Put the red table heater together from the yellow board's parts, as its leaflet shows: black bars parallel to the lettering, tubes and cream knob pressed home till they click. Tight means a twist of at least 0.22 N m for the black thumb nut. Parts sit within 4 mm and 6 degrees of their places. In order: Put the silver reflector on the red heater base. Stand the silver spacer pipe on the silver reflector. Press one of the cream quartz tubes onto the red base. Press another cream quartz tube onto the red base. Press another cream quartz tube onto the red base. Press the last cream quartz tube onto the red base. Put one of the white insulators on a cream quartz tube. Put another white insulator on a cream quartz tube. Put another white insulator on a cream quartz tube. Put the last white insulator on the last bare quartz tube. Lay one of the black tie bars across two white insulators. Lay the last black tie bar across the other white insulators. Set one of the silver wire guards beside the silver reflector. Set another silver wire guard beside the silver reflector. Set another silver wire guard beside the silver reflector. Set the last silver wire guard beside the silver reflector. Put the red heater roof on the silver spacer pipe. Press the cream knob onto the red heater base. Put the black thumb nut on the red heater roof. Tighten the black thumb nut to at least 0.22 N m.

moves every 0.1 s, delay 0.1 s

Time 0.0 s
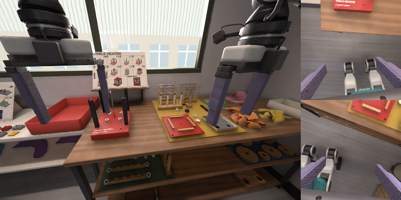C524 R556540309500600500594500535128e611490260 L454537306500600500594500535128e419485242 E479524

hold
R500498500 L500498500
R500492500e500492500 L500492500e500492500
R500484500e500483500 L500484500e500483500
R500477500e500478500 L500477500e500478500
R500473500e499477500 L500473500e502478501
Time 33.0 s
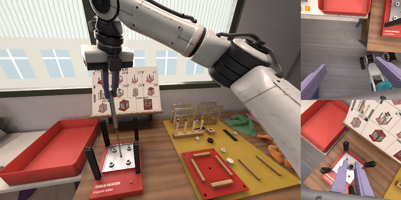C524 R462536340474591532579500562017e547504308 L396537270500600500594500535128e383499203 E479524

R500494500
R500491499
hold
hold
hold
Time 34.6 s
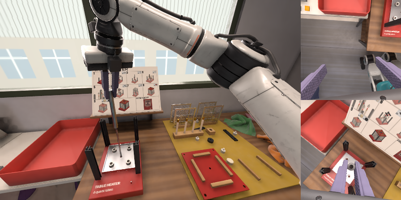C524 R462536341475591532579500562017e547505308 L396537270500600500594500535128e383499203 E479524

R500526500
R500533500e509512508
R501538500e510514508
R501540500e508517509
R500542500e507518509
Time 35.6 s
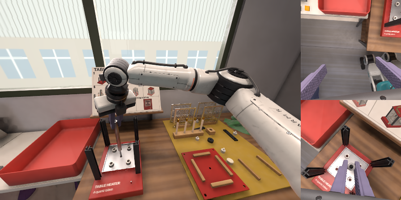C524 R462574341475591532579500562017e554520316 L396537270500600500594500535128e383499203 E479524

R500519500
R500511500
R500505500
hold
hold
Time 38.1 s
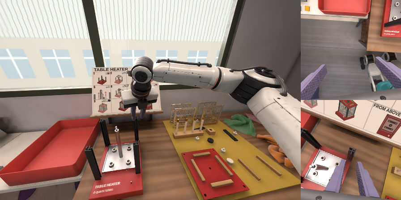C524 R487570355485589543594499535029e571519315 L396537270500600500594500535128e383499203 E479524

R549514526503518500500e526508496
R549514526502518500500e524508495
R549514526502517500500e522509495
R549513526503517500503e520509495
R550513525503517500500e519510495
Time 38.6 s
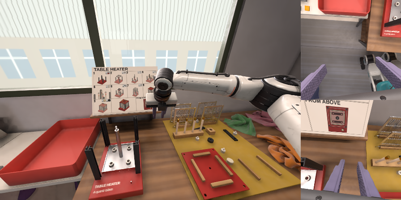C524 R514578369500587550600499502032e586524313 L396537270500600500594500535128e383499203 E479524

R549513525503517500500e517509495
R547514525503517500500e513508496
R543512523503516500500e511507496
R533508517502512500500
R521505510501507500500
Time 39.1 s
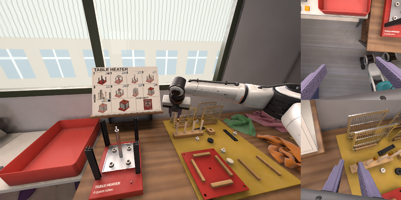C524 R540585383516584551596500471035e594529310 L396537270500600500594500535128e383499203 E479524

R510503504
R503501501
hold
hold
R499500500500501500500
R499501500500501500496
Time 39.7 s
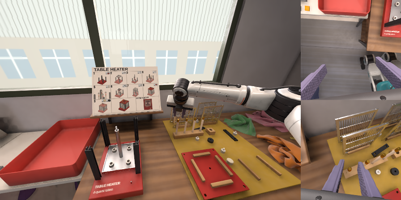C524 R546587386519584551594500465035e596530309 L396537270500600500594500535128e383499203 E479524

R500508500
R500516500500500500493
R500522500
R500523500
R500519500
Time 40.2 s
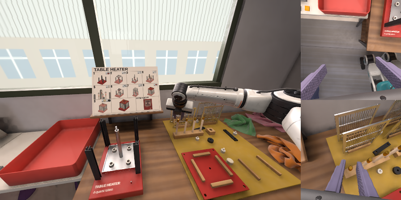C524 R546594386520584551593500464028e596534310 L396537270500600500594500535128e383499203 E479524

R500514500
R500508500
hold
hold
R500499500500500500472
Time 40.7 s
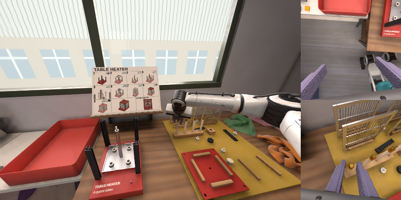C524 R546599386520584551593500464028e596535310 L396537270500600500594500535128e383499203 E479524

hold
hold
hold
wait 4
R500492500
R499482500e499490499
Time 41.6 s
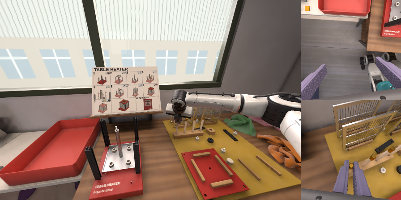C524 R546599386520584551593500464011e596535310 L396537270500600500594500535128e383499203 E479524

R498471499
R495466497
R480472488500498500500
R464481479500497499500
R455486474500497499500e476487508
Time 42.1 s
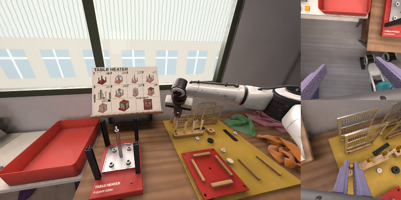C524 R542585383519584551594500465011e594530310 L396537270500600500594500535128e383499203 E479524

R453489473500497500500e472486508
R453489474500496500500e471488507
R452489475499495500500e468490507
R451488477499496500500e465490506
R450488479500496500500e461490505
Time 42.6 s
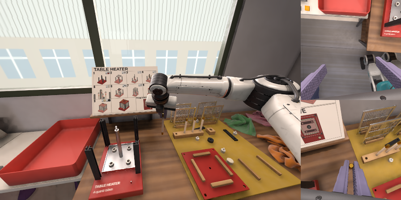C524 R517578369516584552596499472011e579523314 L396536270500600500594500535128e383499203 E479524

R449489480500496501500e460491503
R449489481500496501500e458492501
R448490482500496500500e456493498
R447492483500496500500e454495495
R447494485500496501500e454497493
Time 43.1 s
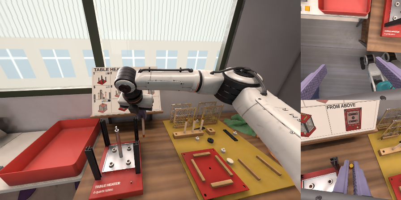C524 R489572358512584553598499479011e555518316 L396537270500600500594500535128e383499203 E479524

R446496487501495501500e454499490
R446498488501495501500e453501487
R448501489501496500500e454503484
R457514492500496500500
R469528496
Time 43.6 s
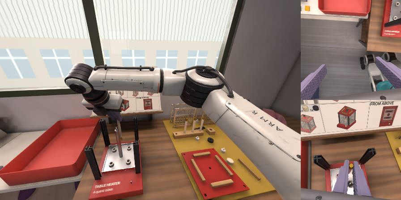C524 R460571351508584554599499486011e529518309 L396537270500600500594500535128e383499203 E479524

R484529499501498501500
R495521500
R501511500
R501504500
hold
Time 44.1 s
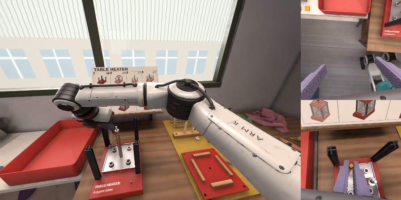C524 R451582350506584555599500489011e522525308 L396537270500600500594500535128e383499203 E479524

hold
R500504500
R500508500
R500509500
R500508500
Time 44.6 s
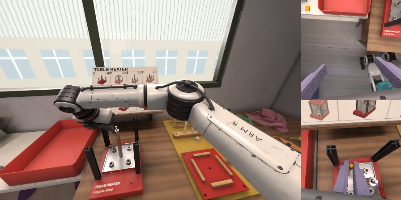C524 R451584350506584554599500489011e522526308 L396537270500600500594500535128e383499203 E479524

R501510500
R501512499500500501500
R501512500
R501511500
R500510500
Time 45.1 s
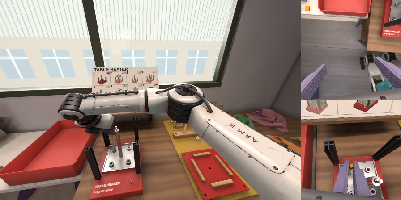C524 R451590350506584555599501489011e523529309 L396537270500600500594500535128e383499203 E479524

R500513500
R500514500
R500513500
R500509500498500500500e500500500
R500505500
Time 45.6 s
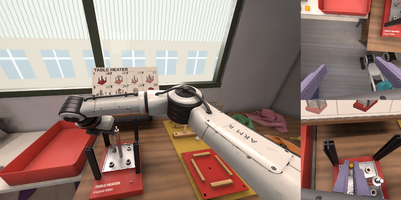C523 R451590350506583556599501488011e522529310 L396537270500600500594500535128e383500203 E479524

R500501499
R500497499
hold
R500496500
hold
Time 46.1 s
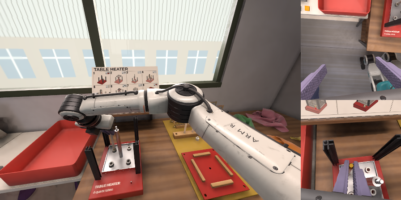C524 R452590350506584555599500488011e523528309 L396537270500600500594500535128e383499202 E479524

hold
R500498499500500500512
R500500499
hold
hold
hold
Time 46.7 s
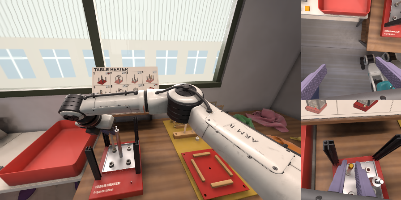C524 R451590350506584554599500488023e522528309 L396537270500600500594500535128e383499203 E479524

hold
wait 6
R500499500
R500494500
R501475500
R503458501
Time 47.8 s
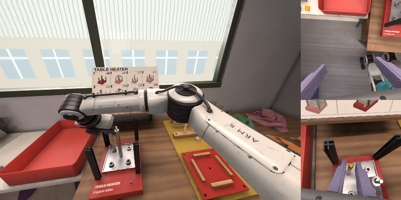C524 R451589350506584554599500489023e522528309 L396537270500600500594500535128e383499203 E479524

R511457504e511477498
R522467507499500500500
R535481512498500500500
R546492516498500500500
R552497518498500500500e550497514
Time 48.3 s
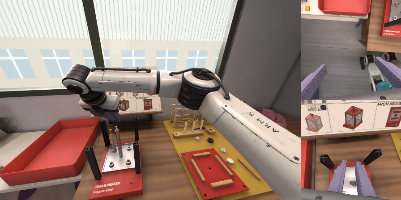C524 R461571353506584553599501489023e532519311 L396537270500600500594500535128e383499203 E479524

R552498519498500500500e550498510
R552499518497500500500e549501507
R552500518e547503504
R551503518497501500500e545505501
R551507518497501499504e543508499
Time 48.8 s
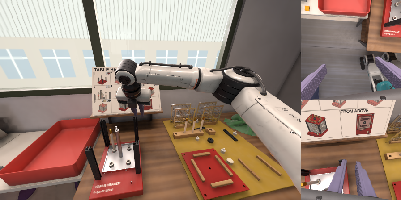C524 R489570363505586550599501489023e560519316 L396537270500600500594500535128e383499203 E479524

R551510518498500499500e543511497
R551513517498500500506e541512495
R551514517498500500500e540512492
R550514518498500500500e537511490
R550514518498500500500
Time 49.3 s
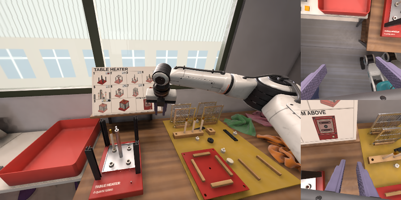C524 R520576373504589546599501489029e588525312 L396537270500600500594500535128e383499203 E479524

R550514517497500500504
R551514517
R550513518498500499500
R549513517498500499500
R545512516498501500503e518507489
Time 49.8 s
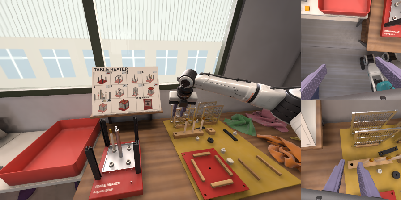C524 R545583382504590542599500490033e600531307 L396537270500600500594500535128e383499203 E479524

R534510511e512503492
R521506507
R509502504
R503500501500500500500
R500500500
